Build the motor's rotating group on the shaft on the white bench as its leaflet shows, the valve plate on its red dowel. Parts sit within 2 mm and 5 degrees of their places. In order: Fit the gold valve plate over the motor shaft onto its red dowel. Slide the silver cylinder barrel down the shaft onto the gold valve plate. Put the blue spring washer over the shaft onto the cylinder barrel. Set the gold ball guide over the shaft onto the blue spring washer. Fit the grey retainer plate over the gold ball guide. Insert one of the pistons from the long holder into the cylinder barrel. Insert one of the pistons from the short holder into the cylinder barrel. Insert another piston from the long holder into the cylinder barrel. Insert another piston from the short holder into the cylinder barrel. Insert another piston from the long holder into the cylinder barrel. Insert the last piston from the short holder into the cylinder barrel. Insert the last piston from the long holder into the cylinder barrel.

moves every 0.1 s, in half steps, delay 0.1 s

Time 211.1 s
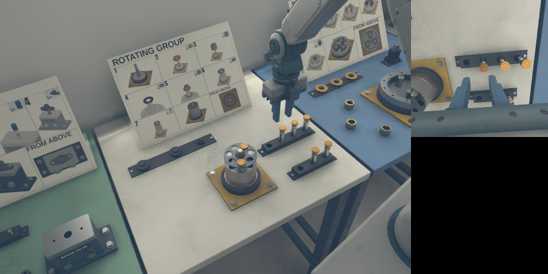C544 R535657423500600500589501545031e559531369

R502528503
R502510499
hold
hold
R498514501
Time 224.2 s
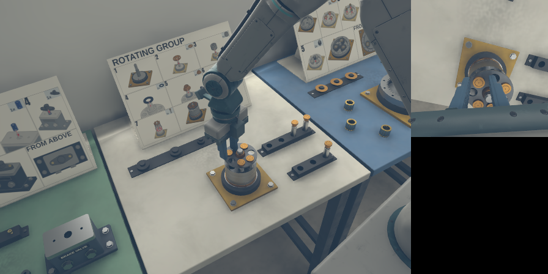C544 R495657392500600500569500572031e543532360

R515450512
R542452530
R570468549
R586490563
R593506565
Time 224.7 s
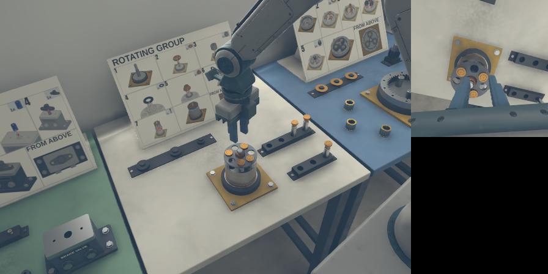C544 R505647399500600500569500573031e551527358

R593512565
R593510565
R593510565
R591510567500500500500
R591510567
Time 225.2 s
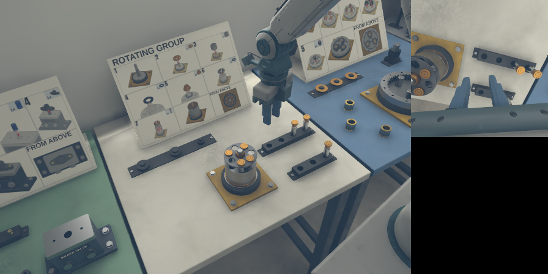C544 R528649416500600500569500572031e562527365

R587520562
R576540552
R555552538
R529552521
R509538506500500500500
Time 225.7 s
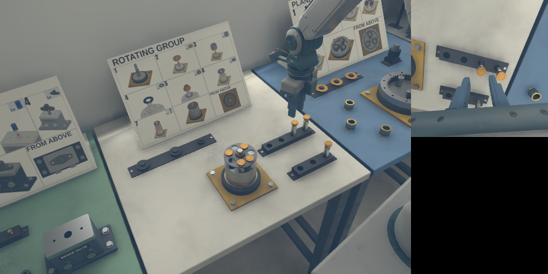C544 R546658429500600500569500572031e570532376

hold
hold
R500498500
hold
R498508501
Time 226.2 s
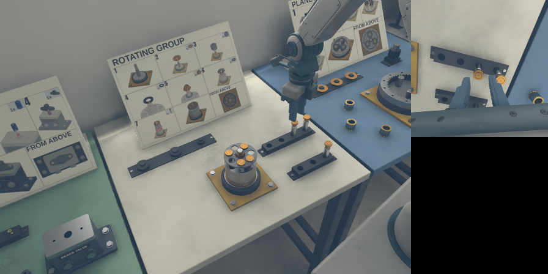C544 R546661429500600500569500572031e569535379

R497520499
R497530499
R497530499
R498522501
hold
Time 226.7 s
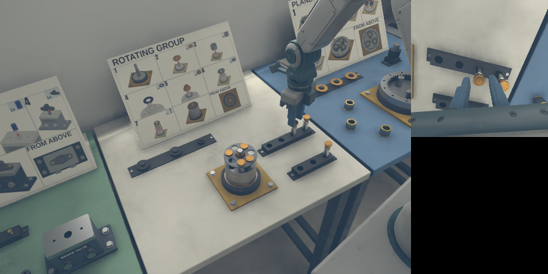C544 R546667429500600500569500572031e568537382

hold
hold
R499500498500500500469
hold
hold
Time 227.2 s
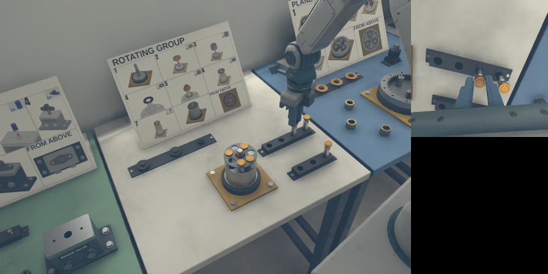C544 R546668429500600500569500572020e568538382

hold
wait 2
R500476500
R500450500
R500420500
R499404498
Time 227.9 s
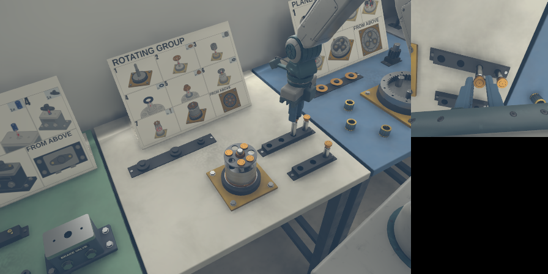C544 R546661429500600500569500572020e569536380

R493390497
R483390490
R459410472
R433436454
R412468441
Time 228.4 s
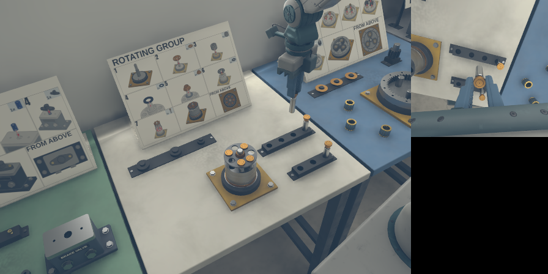C544 R540637425500600500569500572020e572524365

R404488437
R403500435
R403500435
R402500434
R403500435
